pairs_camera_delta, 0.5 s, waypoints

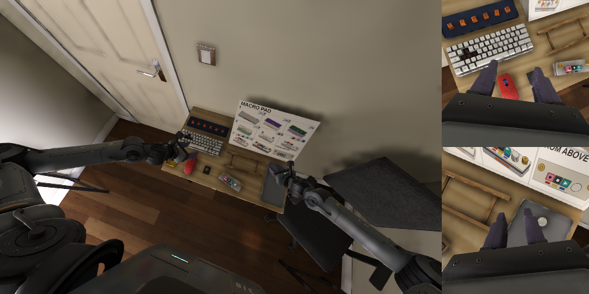R 303 123 832, -18 -28 94, 96 -26 10, 32. L -152 13 747, 45 -6 89, 65 71 -28, 60. Base. Camera 902, 0 -36 -93

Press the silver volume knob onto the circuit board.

R: position x=+52 y=+1 z=+29 rotation rx=+0.0 ry=+2.2 rz=+5.9 | L: position x=+0 y=+0 z=+0 rotation rx=+0.1 ry=-0.1 rz=+0.1 | base forward=+0 left=+0 turn_left=+0.0
